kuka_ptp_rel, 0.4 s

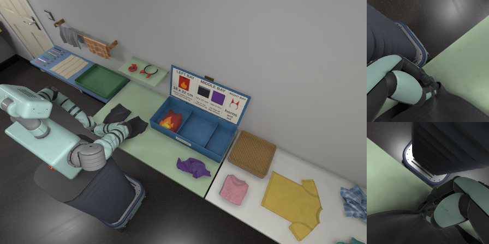R joints 63 -1 -109 74 77 -76 -45, 308 39 33, 71 -15 -69, -69 5 -72, 0, tips 9 41 100, 19 45 104, 4 51 105. L joints 50 46 -106 106 52 -70 -56, 308 229 33, 71 15 -69, 69 5 72, 0, tips 13 -40 102, 19 -46 106, 3 -43 105. Torso joints 423. Base. Camera -83 -767 1385, 48 28 -83, 51 -86 1

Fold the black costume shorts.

R: PTP_REL {A1 -0.98, A2 0.04, A3 0.61, A4 0.33, A5 -0.80, A6 -1.07, A7 0.51}
L: PTP_REL {A1 -0.39, A2 0.08, A3 -0.14, A4 0.42, A5 -0.59, A6 -0.31, A7 0.60}
SET_torso({t1 -1.0})
